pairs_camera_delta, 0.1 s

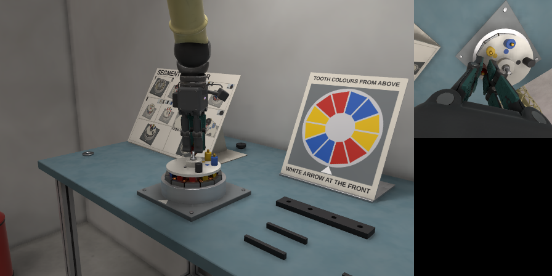R -33 16 924, 0 96 26, -27 26 -93, 12. Base. Camera 368, 0 -97 -26

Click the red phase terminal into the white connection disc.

position x=-1 y=+5 z=+1 grip=-12 | base forward=+0 left=+0 turn_left=+0.0
